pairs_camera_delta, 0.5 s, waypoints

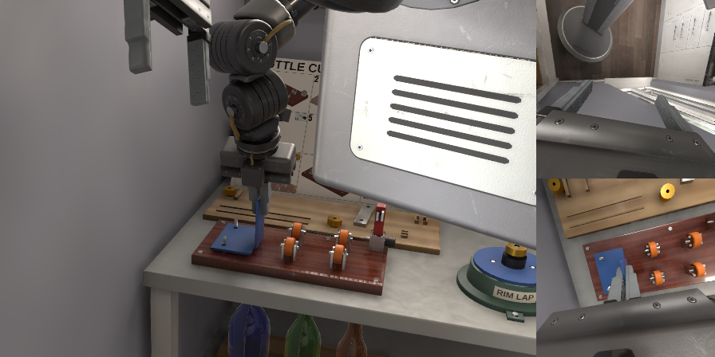R -12 45 1033, 3 77 64, 97 13 -20, 3. L -99 -104 647, 7 98 -19, -36 -15 -92, 110. Camera 1358, 5 -93 -35

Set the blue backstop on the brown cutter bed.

R: position x=+0 y=+5 z=+2 rotation rx=+0.0 ry=-0.1 rz=+0.1 grip=-3 | L: position x=+0 y=+0 z=+0
